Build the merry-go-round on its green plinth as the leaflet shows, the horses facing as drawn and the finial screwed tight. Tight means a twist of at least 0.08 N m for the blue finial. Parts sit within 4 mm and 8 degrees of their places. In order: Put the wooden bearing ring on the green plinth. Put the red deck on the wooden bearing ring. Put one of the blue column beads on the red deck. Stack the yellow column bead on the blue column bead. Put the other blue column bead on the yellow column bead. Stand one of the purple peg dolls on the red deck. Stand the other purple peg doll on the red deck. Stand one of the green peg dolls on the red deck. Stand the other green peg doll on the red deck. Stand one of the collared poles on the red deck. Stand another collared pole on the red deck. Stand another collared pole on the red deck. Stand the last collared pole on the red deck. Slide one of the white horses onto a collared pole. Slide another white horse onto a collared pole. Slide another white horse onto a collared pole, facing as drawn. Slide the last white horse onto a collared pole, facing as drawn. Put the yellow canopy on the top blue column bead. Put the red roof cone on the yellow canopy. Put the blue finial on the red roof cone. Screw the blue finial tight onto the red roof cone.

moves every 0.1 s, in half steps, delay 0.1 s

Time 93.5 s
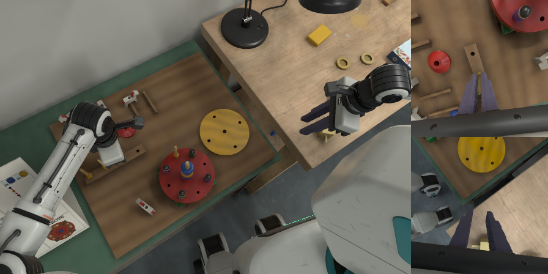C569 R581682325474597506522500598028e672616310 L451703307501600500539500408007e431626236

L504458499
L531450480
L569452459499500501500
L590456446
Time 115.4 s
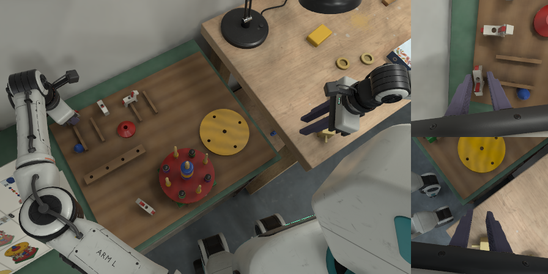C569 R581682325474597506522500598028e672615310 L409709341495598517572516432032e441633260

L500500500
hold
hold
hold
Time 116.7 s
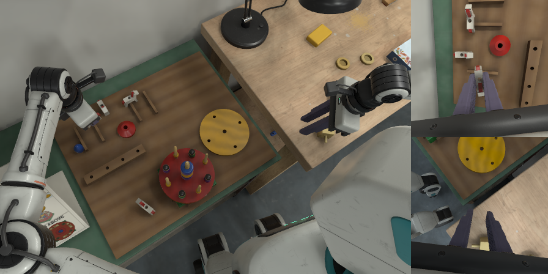C569 R581682325474596506522500598028e672616310 L434692331498599515567513427015e435624247

L607446455493510493500
L606446456494510494500e501474496
L606446456493510496500e504470499
L609446456492510494500e507472507
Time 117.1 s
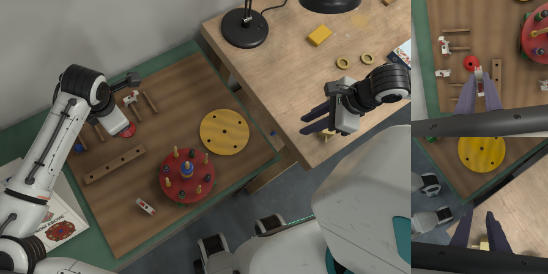C569 R581682325474597506522500598028e672616310 L457679321502599512562508422015e433619242

L609448456493510493500e510474513
L606450456494510494500
L602470458493510496500
L592494462493510496500
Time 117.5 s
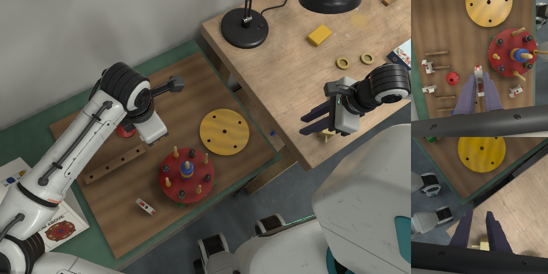C569 R581682325475597506522500598028e672615310 L480669312505600508556503417015e435613244

L561522476
L528542489
L508534497
hold
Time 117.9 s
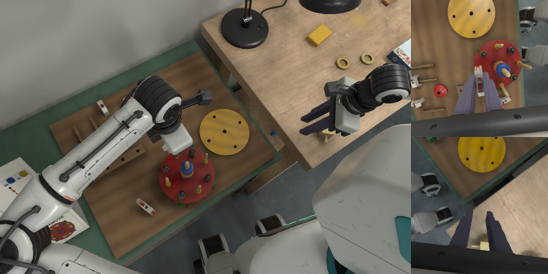C569 R581682325474597506522500598028e672615310 L491674307507600505553500415015e437613248

hold
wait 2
L499504501
L497508500
L499510499
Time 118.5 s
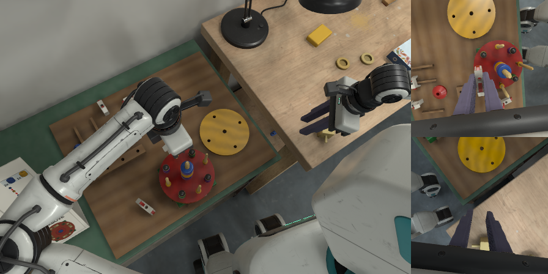C569 R581682325474597506522500598028e672615310 L491675307507600505553500415015e437614248

L500510500
L501512501
L501512501e500500500
L500510500e500496497
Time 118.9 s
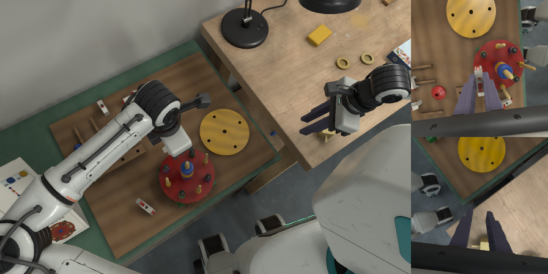C569 R581682325474597506522500598028e672615310 L491677307507600505553500415015e436615248

hold
L500502500
hold
hold
L500522500
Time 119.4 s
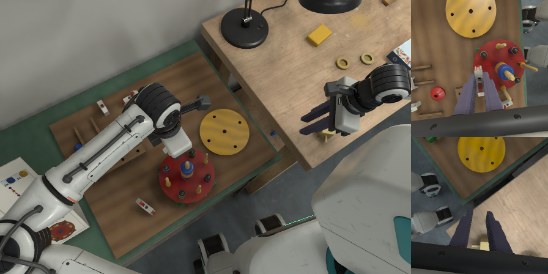C569 R581682325474597506522500598028e672615310 L491679307507600505553500415015e436615248

L500544500
L500556500
L500558500
L500544500
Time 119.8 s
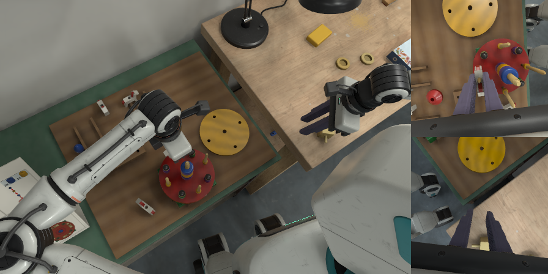C569 R581682325474597506522500598028e672615310 L491687307507600505553500415015e436618248

L500526500500500500510
L500512500
hold
hold
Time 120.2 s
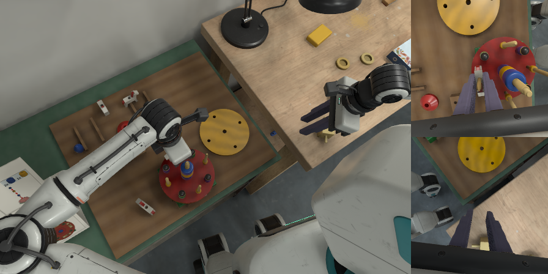C569 R581682325474597506522500598028e672615310 L491694307507600504553500415015e436621249

hold
hold
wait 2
L499476499
L499448499500502500500
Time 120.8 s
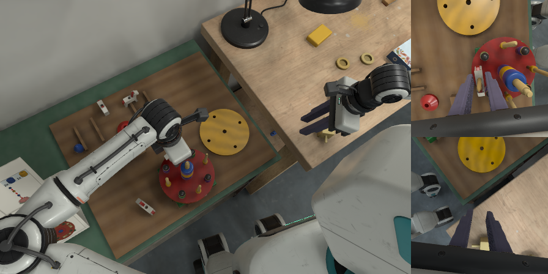C569 R581682325474597506522500598028e672615310 L491694307507600505553500415025e436621249

L494418492501510499500e499466482
L489400480501520496507
L477416458503544492500
L463452435504566487500
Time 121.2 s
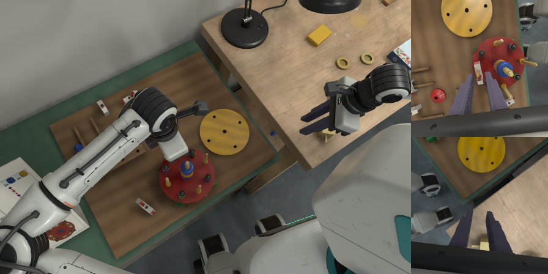C569 R581682325474597506522500598028e672615310 L490677305509599505547500412025e435615245

L456498422501576484500
L455536418499580484500
L455554418497580483500
L455562418496578484500
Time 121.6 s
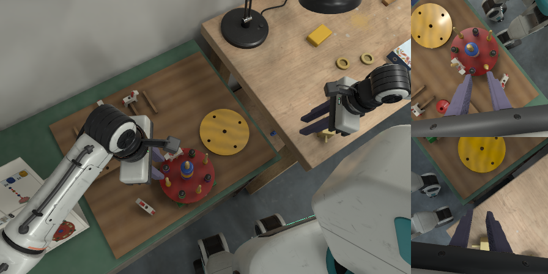C569 R581682325474596506522500598028e672615310 L481675289521598499494500400032e429623226

L460572429496568487500
L467580445494554492500
L482574467496532496500
L492556486499514499500
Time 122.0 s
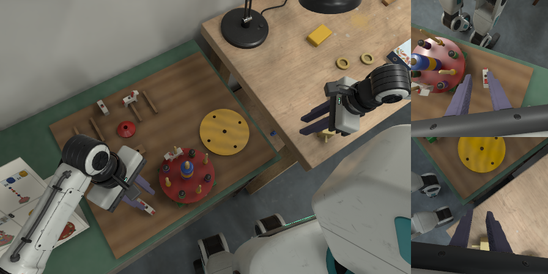C569 R581682325474596506522500598028e672615310 L472690274527595483446500416032e428630215

L497530497
L500510500
hold
hold
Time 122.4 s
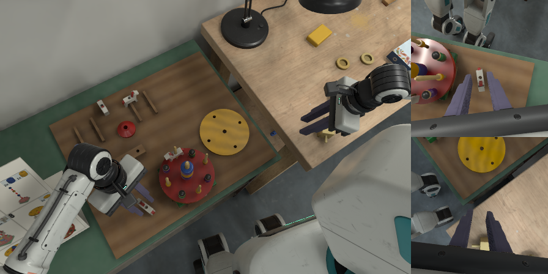C569 R581682325474597506522500598028e672615310 L471698272527594481441500420032e428631214

L497520500
Re500502500 L497540500e500500503
L499548499
L499542501
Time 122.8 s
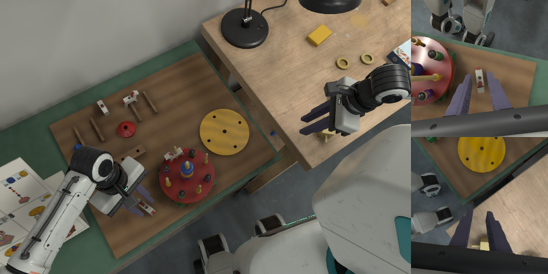C569 R581682325474597506522500598028e672615310 L471703272526594480441500420032e428632215

L500528500
L500512500500500500477
L500504500
hold
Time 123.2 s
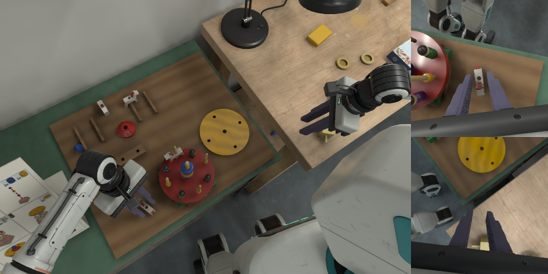C569 R581682325474597506522500598028e672615310 L471709272526594480441500420032e428632215

hold
hold
hold
L500496500
L500476500
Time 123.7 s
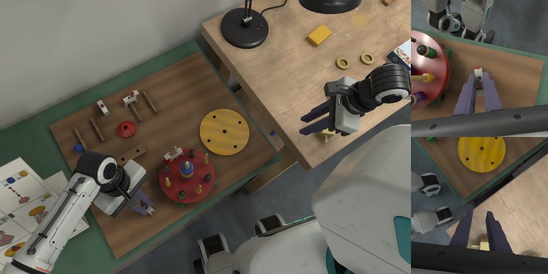C569 R581682325474597506522500598028e672615310 L471709272526594480441500420015e428632216

L500448500
L501416501
L506390503
L518380513500504500500
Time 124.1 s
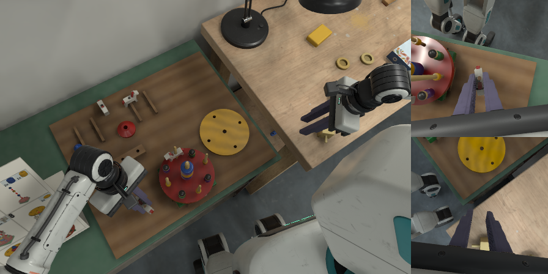C569 R581682325474597506522500598028e672615310 L471698272526595481441500419015e428631214

L533384524499510499500e503460554
L551398537497514500500
L568412551497518500500
L583432561499522499500
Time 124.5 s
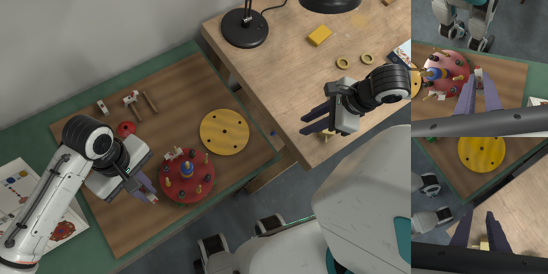C569 R581682325475597506522500598028e672615310 L478673277525595480436500423015e429623224

L592450566500524500500
L596466571501524499500e555458617
L596482571501524499500
L585522562501522499500
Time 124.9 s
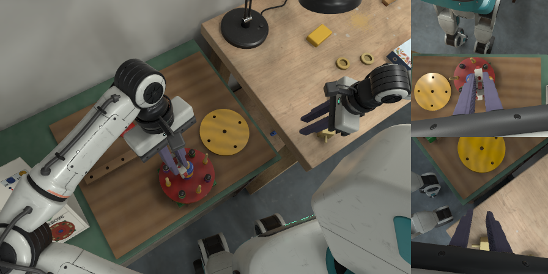C569 R581682325475597506522500598028e672615310 L497661292520595474423499436015e438613251

L565562551501518499500
L537570531
L514560511501502499500e504522513
L501536501e494510497
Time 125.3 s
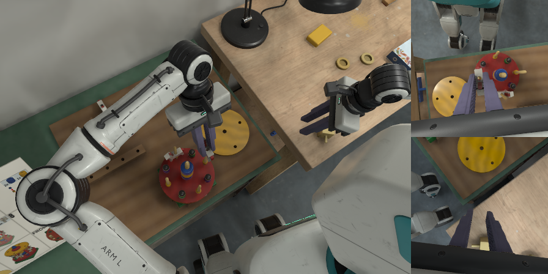C569 R581682325475597506522500598028e672615310 L512670302517594472415499447015e449616267

hold
hold
hold
hold
L499500501
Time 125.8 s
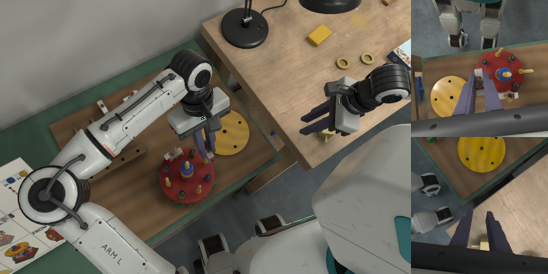C569 R581682325474597506522500598028e672615310 L512675303517594472415500447015e448617267

L497502503
L499508501
L500512500
L500512500
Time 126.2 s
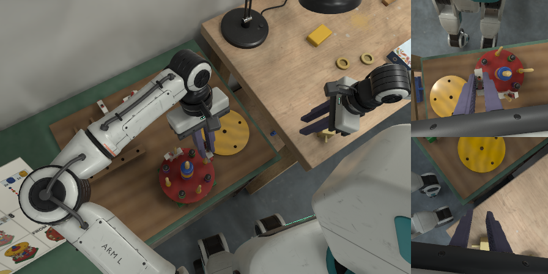C569 R581682325474597506522500598028e672615310 L512676303517594472415500447015e448617267

L500510500
L500510500
L500512500
L500508500
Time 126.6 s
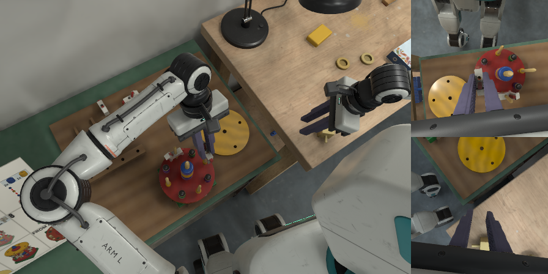C569 R581682325474597506522500598028e672615310 L512678303517594472415500447015e448618268

L500504500
hold
hold
hold
L500520500
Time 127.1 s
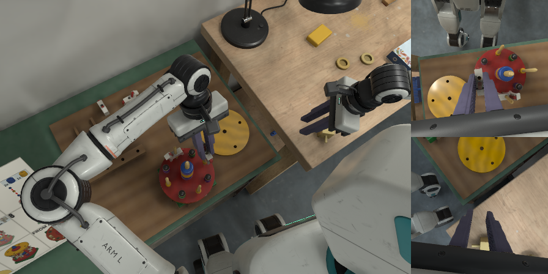C569 R581682325474597506522500598028e672615310 L511679303517594472415500447015e448619268

L500544500
L499558501
L500558500e497520500
L500544500
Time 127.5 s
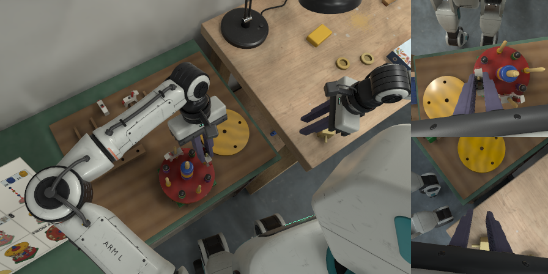C569 R581682325474597506522500598028e672615310 L511687303517594472415500447015e447623268

L500526500503500500510
L500512500
hold
hold
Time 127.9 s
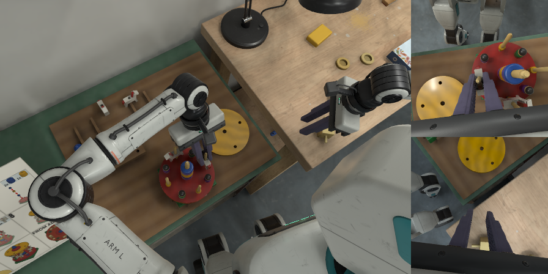C569 R581682325474597506522500598028e672616310 L511694303517595473415500447021e447625268

hold
hold
L494474508
L484446518500500500507
L465426535503500503500
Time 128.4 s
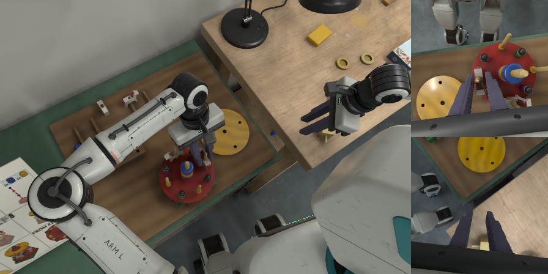C569 R581682325474597506522500598028e672616310 L511692304517595473416500446025e447625268

L439420552507500504500e504458496
L414446564513500507500
L393486568516498510500
L383520566517498511500
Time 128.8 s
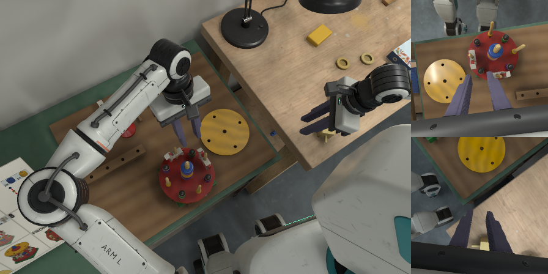C569 R581682325474596506522500598028e672615310 L498677314515597478416501446032e447618266

L380538567520498514500e486510486
L381546565520498514500e487514487
L381548565520498514500e490516490
L380550564521498516500
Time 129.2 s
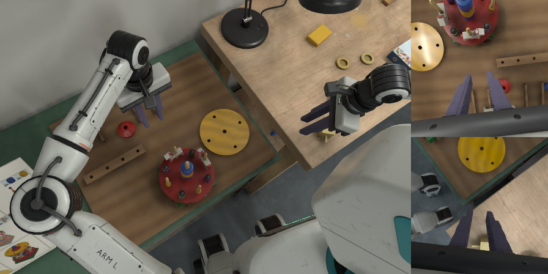C569 R581682325474596506522500598028e672615310 L472683329507599491416501445032e444620263

L381548565521498516500
L383546564520498514500
L388544561520500514500
L411536550517500514500
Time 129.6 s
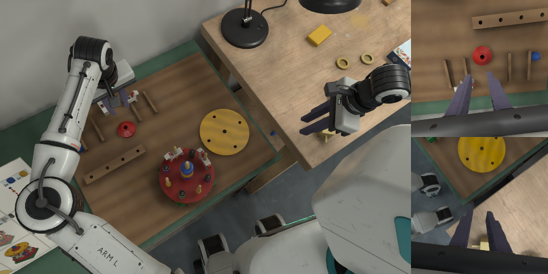C569 R581682325474597506522500598028e672615310 L447693343497600505417501444032e444625264

L436526535513500510500
L466514520
L490508507503500503500
hold
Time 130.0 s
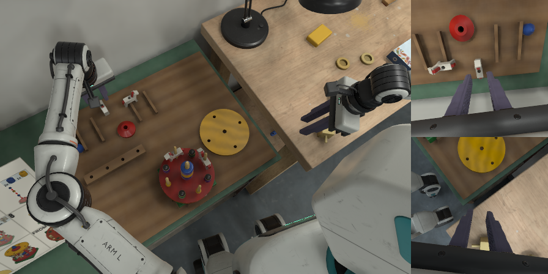C569 R581682325474597506522500598028e672615310 L432698350491599514417500444032e445629266

L500500500
L500504500
L500520500
L500538497e499510496
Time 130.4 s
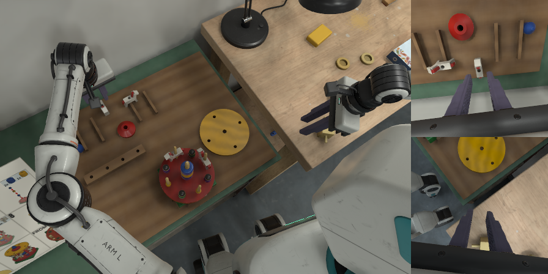C569 R581682325474597506522500598028e672615310 L432699350490599514417500444032e445629266

L500548497e500510497
L501546499e500514503
L500530500e501512501
L499510501500500500477e501506499
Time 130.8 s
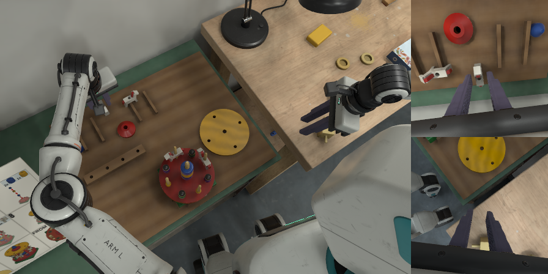C569 R581682325474597506522500598028e672615310 L432708350490599514417500444032e445632266

L500502500e500502497
Le500500497
hold
hold
